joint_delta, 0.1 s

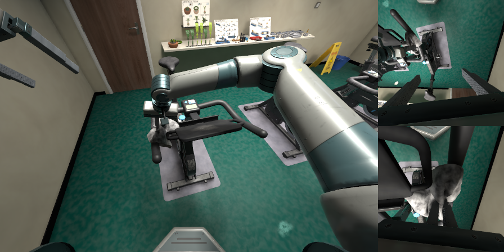R joints 96 5 -102 98 80 -66 92, 579 143 1025, 22 21 -95, -10 98 20, 10. L joints 99 72 -54 120 -81 104 -116, 508 398 1325, 45 -12 -88, -18 96 -22, 128. Torso joints 788. Base. Head 0 47. Camera 135 3 1513, 68 0 -73, 0 -100 0

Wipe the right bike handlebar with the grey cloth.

R494490494438479516416495 L500501500500501499499500 B500500500
